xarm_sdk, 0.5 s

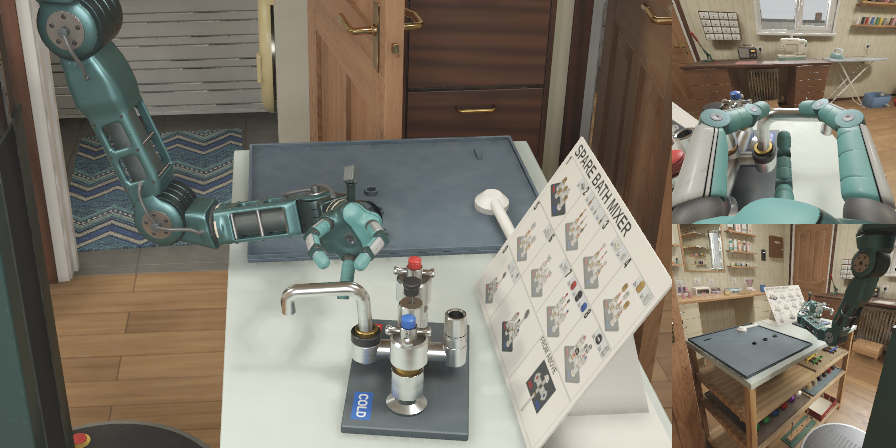R 478 -320 159, -12 -99 0, -86 10 -50, 40, tips 0 -28 152, 25 14 153, -25 14 153. Base. Camera 468 -1632 956, 0 88 -48, 100 -1 -1
arm.set_servo_cartesian([478.4, -320.4, 158.9, -90.3, -60.0, 173.4])
arm.set_gripper_position(232)
arm.move_thumb(0.0, -28.1, 152.3)
arm.move_index(25.0, 14.4, 152.9)
arm.move_middle(-24.6, 14.2, 152.8)
base.move(0.0, 0.0, 0.0)

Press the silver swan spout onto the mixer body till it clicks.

arm.set_servo_cartesian([472.5, -329.2, 153.7, -90.8, -56.9, 177.3])
arm.set_gripper_position(231)
arm.move_thumb(0.0, -28.1, 152.2)
arm.move_index(25.3, 14.6, 152.9)
arm.move_middle(-24.4, 14.5, 152.8)
